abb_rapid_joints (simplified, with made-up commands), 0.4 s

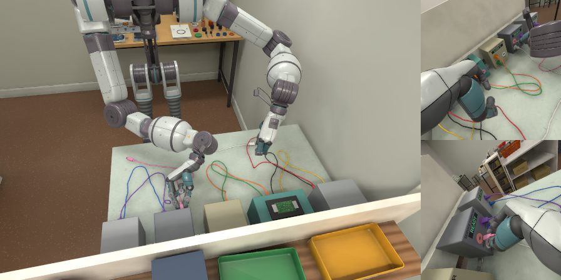R joints 46 -2 -52 79 -38 -102 167, 765 40 90, 88 -6 -47, -16 -97 -19, 0, tips 19 43 153, 27 70 155, 9 56 78. L joints 26 62 -14 110 70 -61 3, 609 386 156, -6 -13 -99, -92 38 1, 10, tips 24 -37 133, 26 -80 135, 9 -54 93. Torso joints 536. Base. Camera 1180 28 943, -63 17 -76, 21 98 4
T_ROB_R: MoveAbsJ [45.6,-1.6,-52.0,79.5,-38.0,-102.3,166.6], v10, fine, tool0;
T_ROB_R: g_MoveTo 0.0;
T_ROB_R: Set_thumb [18.8,43.4,153.1];
T_ROB_R: Set_index [26.5,70.4,155.4];
T_ROB_R: Set_middle [8.9,55.7,78.3];
T_ROB_L: MoveAbsJ [25.5,61.9,-13.9,109.9,70.0,-61.4,3.5], v10, fine, tool0;
T_ROB_L: g_MoveTo 10.2;
T_ROB_L: Set_thumb [23.9,-36.5,133.3];
T_ROB_L: Set_index [26.0,-79.9,135.1];
T_ROB_L: Set_middle [8.8,-54.2,92.7];
Set_torso [535.9];
Set_base [0.0,0.0,0.0];

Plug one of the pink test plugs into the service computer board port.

T_ROB_R: MoveAbsJ [47.3,-2.6,-52.1,76.9,-35.9,-104.3,169.4], v30, fine, tool0;
T_ROB_R: g_MoveTo 0.3;
T_ROB_R: Set_thumb [23.8,66.2,145.2];
T_ROB_R: Set_index [28.5,47.9,146.3];
T_ROB_R: Set_middle [8.9,55.8,78.2];
T_ROB_L: MoveAbsJ [25.5,61.8,-14.0,109.7,70.1,-61.3,3.3], v10, fine, tool0;
T_ROB_L: g_MoveTo 10.4;
T_ROB_L: Set_thumb [23.9,-36.0,133.4];
T_ROB_L: Set_index [25.7,-79.8,135.0];
T_ROB_L: Set_middle [8.8,-54.3,92.1];
Set_base [0.2,0.1,0.0];
